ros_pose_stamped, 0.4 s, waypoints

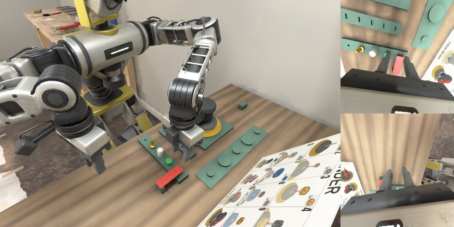R 337 -286 931, 0 0 -100, -100 -8 0, 27. L 442 -86 861, -1 0 -100, 98 -19 -1, 37. Base. Camera 639 -371 1289, -50 60 -63, 78 63 -1
right_pose: {position: {x: 0.3366, y: -0.2855, z: 0.9305}, orientation: {x: -0.734, y: 0.679, z: 0.001, w: 0.002}}
right_gripper: {position: 0.0271}
left_pose: {position: {x: 0.4421, y: -0.0860, z: 0.8610}, orientation: {x: -0.770, y: -0.638, z: 0.005, w: 0.003}}
left_gripper: {position: 0.0375}
base: {forward: 0.0000, left: 0.0000, turn_left: 0.000}

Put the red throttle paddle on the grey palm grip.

right_pose: {position: {x: 0.3364, y: -0.2855, z: 0.9312}, orientation: {x: -0.734, y: 0.679, z: 0.001, w: 0.002}}
left_pose: {position: {x: 0.4504, y: -0.1099, z: 0.8501}, orientation: {x: -0.770, y: -0.638, z: 0.003, w: -0.001}}
base: {forward: -0.0001, left: 0.0000, turn_left: 0.000}
